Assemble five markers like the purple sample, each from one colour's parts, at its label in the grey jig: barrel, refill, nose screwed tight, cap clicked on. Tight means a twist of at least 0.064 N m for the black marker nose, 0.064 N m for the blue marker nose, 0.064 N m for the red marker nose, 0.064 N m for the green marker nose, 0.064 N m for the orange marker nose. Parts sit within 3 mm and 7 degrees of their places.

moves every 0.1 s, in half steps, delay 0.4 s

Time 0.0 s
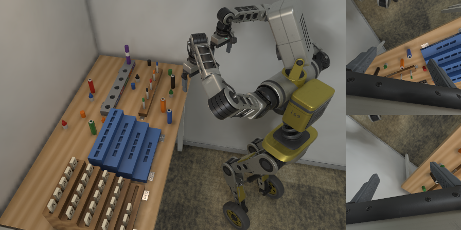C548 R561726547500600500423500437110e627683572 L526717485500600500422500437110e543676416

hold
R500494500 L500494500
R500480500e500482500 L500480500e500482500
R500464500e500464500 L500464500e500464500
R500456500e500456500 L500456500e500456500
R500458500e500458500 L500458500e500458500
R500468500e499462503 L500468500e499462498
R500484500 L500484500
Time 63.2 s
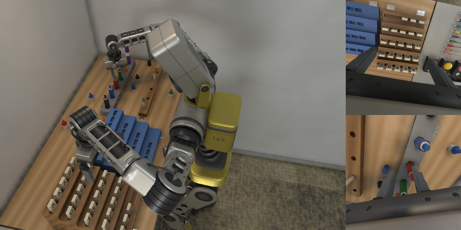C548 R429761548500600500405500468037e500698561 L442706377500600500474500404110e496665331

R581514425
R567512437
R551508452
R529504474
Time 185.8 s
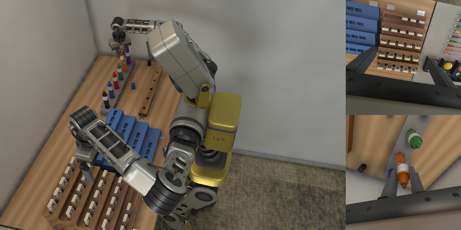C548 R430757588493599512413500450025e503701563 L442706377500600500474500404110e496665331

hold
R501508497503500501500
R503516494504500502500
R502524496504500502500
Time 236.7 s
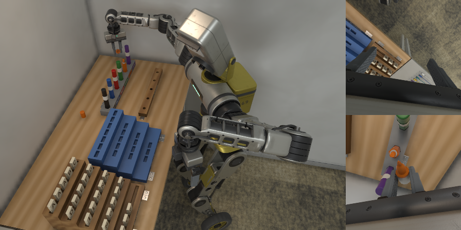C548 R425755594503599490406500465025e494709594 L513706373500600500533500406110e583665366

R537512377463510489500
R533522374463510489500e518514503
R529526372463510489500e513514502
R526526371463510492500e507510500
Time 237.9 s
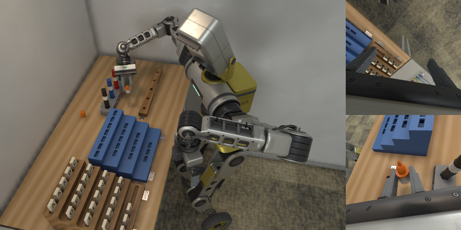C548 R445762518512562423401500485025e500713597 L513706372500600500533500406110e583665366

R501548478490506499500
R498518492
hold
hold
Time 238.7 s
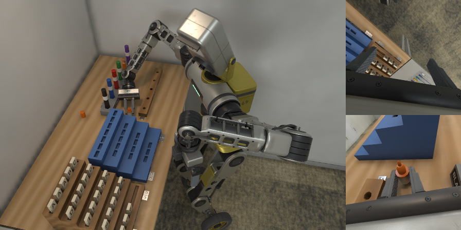C548 R445786505507542410400500493025e483715589 L513706373500600500533500406110e583665366

hold
hold
hold
R500500500500498500513
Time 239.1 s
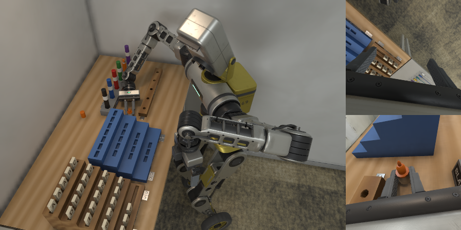C548 R446789505507542410400500493025e482716588 L513706373500600500533500406110e583665366

hold
R499500498500500500500
hold
R500480500
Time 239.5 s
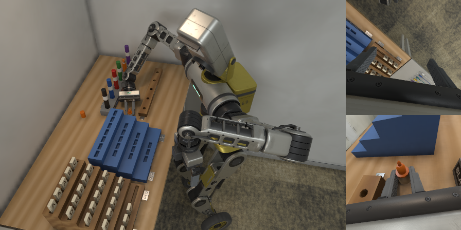C548 R446790505507542410400500493030e482716588 L513706373500600500533500406110e583665366

R501444502
R501410502500500500512
R500390504
R502404503513486502500
R501448502534466506500
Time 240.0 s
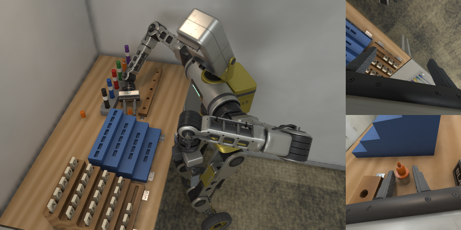C548 R446788505507542410400500492038e482716588 L512706373500600500533500406110e583665366

R499482503539460507500
R498498504529472506500
R499502503522478506500
R501502502521478508500
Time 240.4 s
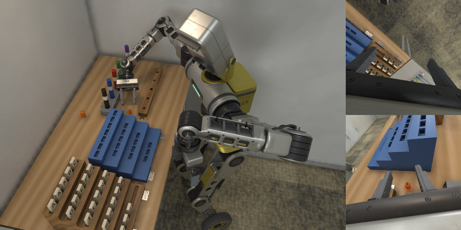C548 R446768506510546412401499488050e492712594 L513706373500600500533500406110e583665366

R500508500529468513500
R500514500538456522500e447476461
R499520503545448529500e444468456
R502524503544446535500e451468457
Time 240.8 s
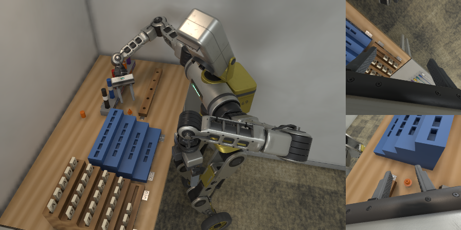C548 R446765506526565429406500466050e485710590 L513706373500600500533500406110e583665366

R501528502539446539500e457480458
R499528503536446542500e465484465
R499530503530450543500e476484470
R499534503521458539500
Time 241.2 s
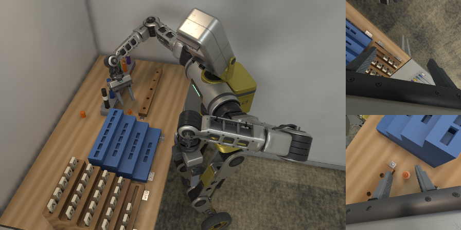C548 R446768507531585459421499439050e475705583 L512706373500600500533500406110e583665366

R500526500513470527500
R500514500505486513500
hold
R500500500
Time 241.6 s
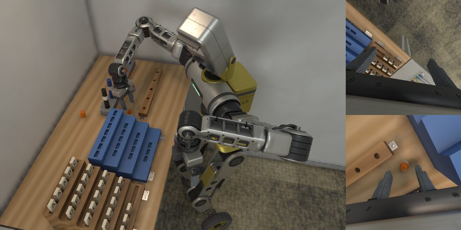C548 R446774507512599493451500413050e467701575 L512706373500600500533500406110e583665366

hold
R500518500
R498554501
R498568504
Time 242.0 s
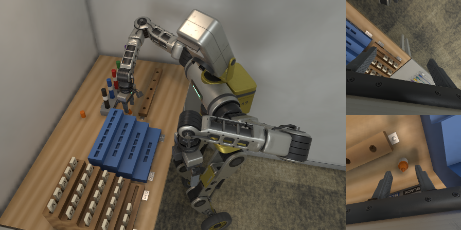C548 R446778507500600500464500407050e466701573 L513706373500600500533500406110e583665366

R499556503
R500534500500500500460
R500514500500500500460
R500502500500500500471
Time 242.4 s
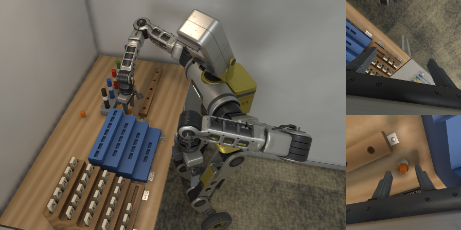C548 R446783507500600500463500407050e465703572 L513706373500600500533500406110e583666366

R500502500
R500498500
R500494500
R492476510500502500500
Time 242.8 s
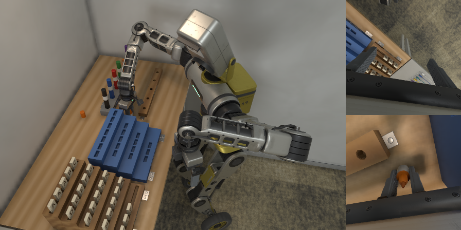C548 R446791508500600500463500407025e463706571 L513706373500600500533500406110e583666366

R480450530
R468430551500504500500e541478546
R459422568500506500500e549480548
R456418579500506500500
R459416584502506499500
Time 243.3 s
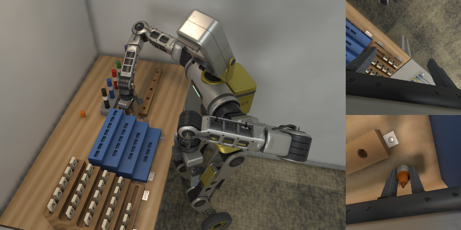C548 R445790508500600500463500407025e464705572 L512706373500600500533500406110e583666366

R464412584502506499500
R469414585502506499500
R473420585503506501500
R478430585503506501500
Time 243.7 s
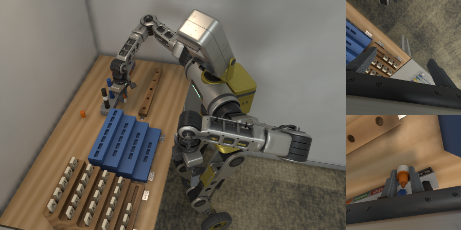C548 R437773522500600499460499409025e475702582 L513706373500600500533500406110e583666366

R482450592500506500500
R485476609500506500500
R492494621503506501500
R501500625503506501500
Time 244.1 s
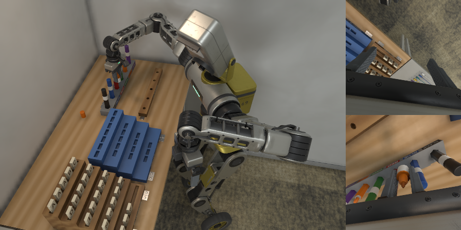C548 R430754541500600500456500410025e484704589 L513706373500600500533500406110e583666366

R508512616502506499500
R512534600502504499500
R513548581503504501500
R511552563501504502500
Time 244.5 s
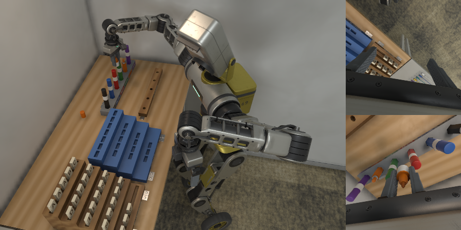C548 R427748563500600499452500412025e491708593 L513706373500600500533500406110e583666366

R510540541
R505518516
R499504503
hold
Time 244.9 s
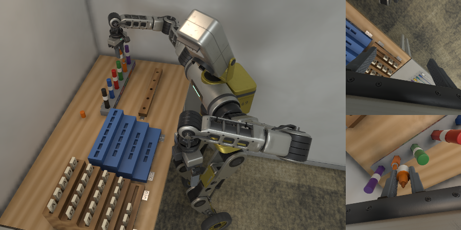C548 R429754585500600500449500414025e499713596 L513706373500600500533500406110e583666366

R500500500
R500508500
R500520500
R500528500
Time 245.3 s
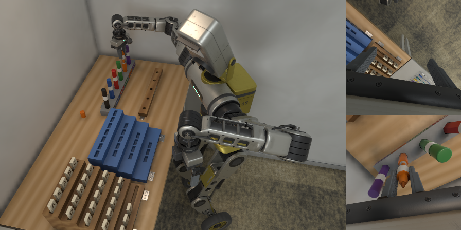C548 R431759591500600500448500415025e502715597 L513706373500600500533500406110e583666366

R500530500
R500526500
R500520500
R500512500500526500500
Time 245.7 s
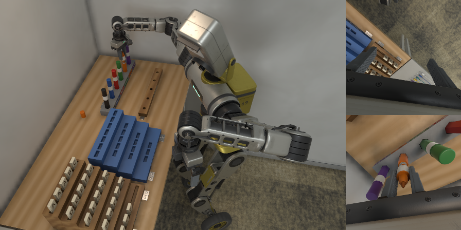C548 R431762591500600500448500415025e502715597 L513706373500600500533500406110e583666366

R500508500500574500500
R501508502500608500500e501506497
R501508502500620500500e502510499
R501508502500620500500
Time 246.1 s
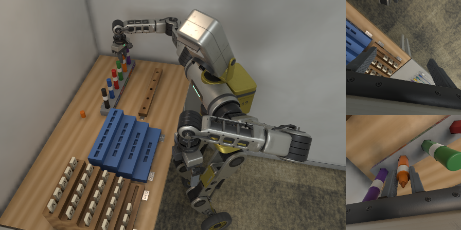C548 R431766591500600500446500416025e502715597 L513706373500600500533500406110e583666366

R501508502500620500500
R501508502500622500500
R500508500500622500500
R500508500500620500500e500502500
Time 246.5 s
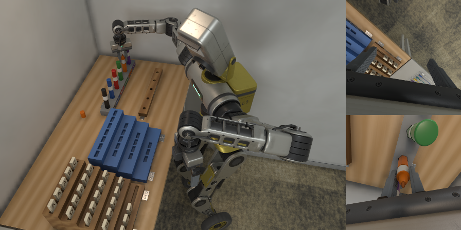C548 R431766591500600500403500478025e502715597 L513706372500600500533500406110e583665366

R500508500500620500500e500504500
R501508502500622500500e500504500
R501508502500622500500e500502500
R500508500500620500500e500502500
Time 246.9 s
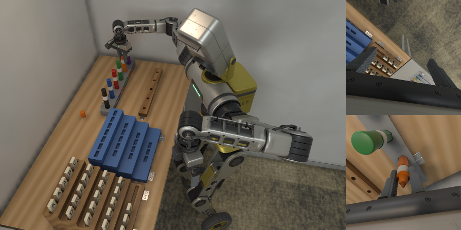C548 R431766591500600500421500562025e503715597 L513706372500600500533500406110e583665366

R500508500500620500500e500502500
R500508500500622500500e502506499
R500508500497622499500
R500508500497620499500
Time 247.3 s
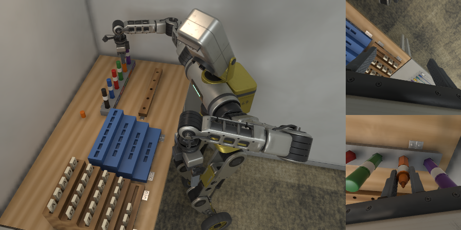C548 R431766591500600500499500600025e503715597 L513706372500600500533500406110e583665366

R500508500500620500500
R500508500500620500500
R500508500499622498500e502506499
R500508500499622498500
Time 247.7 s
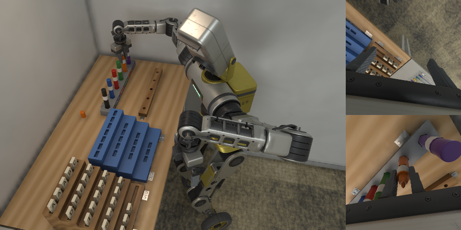C548 R431766591500600500577500564025e502716597 L513706372500600500533500406110e583665366

R498508501500620500500
R500508500500620500500
R500508500498622501500
R498508501498594501500
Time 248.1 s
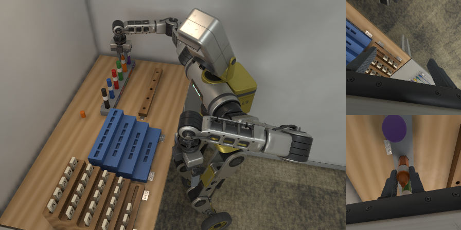C548 R431766590500600500598500480025e502716597 L513706372500600500533500406110e583665366

R498508501500546500500
R500508500500514500500
hold
hold
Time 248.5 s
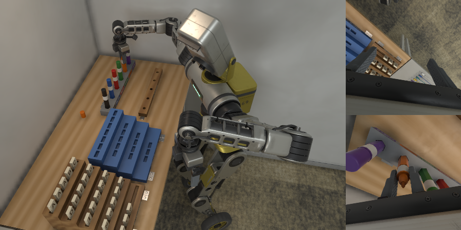C548 R431766591500600500548501412025e502715597 L513706372500600500533500406110e583665366

R499506503499500498512
hold
R501506502
hold
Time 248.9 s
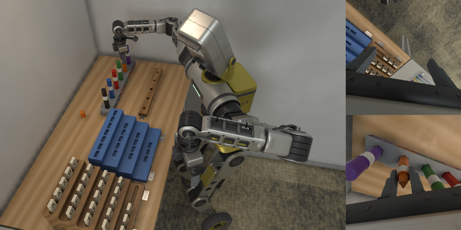C548 R431767590500600501537501407025e502715597 L513706372500600500533500406110e583665366

R500498500499474503500e504510500
R500498500498426501500
R500500500500392500500
R500500500500382500500
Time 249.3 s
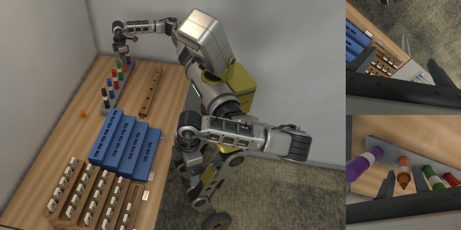C548 R431767591501600500537500407037e502715597 L512706373500600500533500406110e583665366

R499500498500380500500e499504498
R499500498500380500500
R500500500500380500500
R500500500500380500500
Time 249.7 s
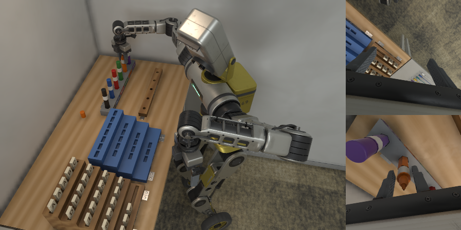C548 R431767591500600500582500443037e503716597 L513706373500600500533500406110e583665366

R500500500500380500500
R500500500500380500500e502504499
R500500500500380500500
R500500500498380501500
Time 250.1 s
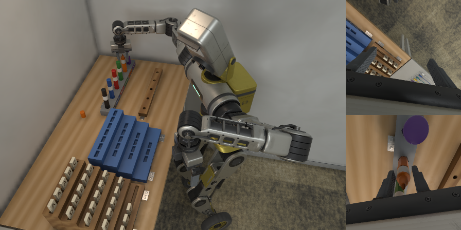C548 R431767591500600500596500528037e502716597 L513706373500600500533500406110e583665366

R500502500500380500500
R500500500500380500500
R500500500500380500500e502506499
R500500500498380501500
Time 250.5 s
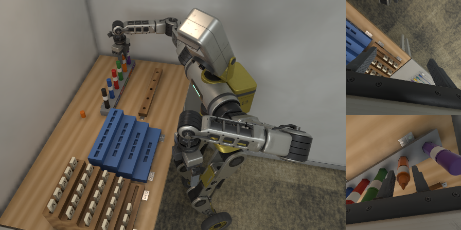C548 R431767591500600500538500592037e502716597 L513706373500600500533500406110e583665366

R498500501498380501500
R500500500500380500500
R500500500500380500500
R500500500500380500500e502504499
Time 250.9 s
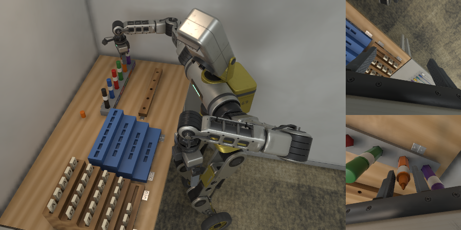C548 R431767591500600500452500588037e502715597 L513706373500600500533500406110e583665366

R500500500500382500500
R500500500500380500500
R500500500500406500483
R500500500500454500500
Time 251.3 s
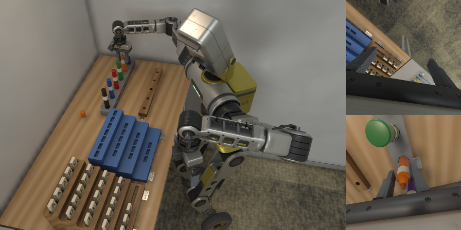C548 R431767591500600500401500517037e502715597 L513706373500600500533500406110e583665366

hold
hold
R500500500500528500492
R500500500500574500500e502506499
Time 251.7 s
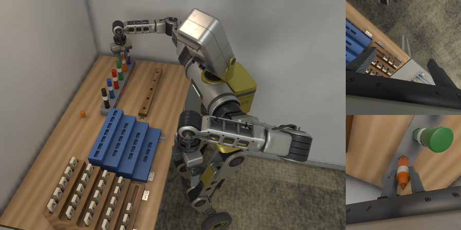C548 R431767591500600500416500446025e502715597 L513706373500600500533500406110e583665366

R500500500500608500500
R500500500500618500500
R500500500500620500500
R500500500500620500500e502506499
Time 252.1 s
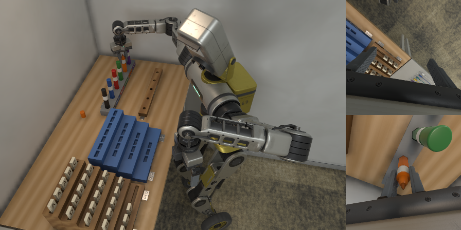C548 R431767591500600500409500458025e502715597 L513706373500600500533500406110e583665366

R498500501500620500500
R498500501500620500500
R500500500502620499500
R500500500503620501500
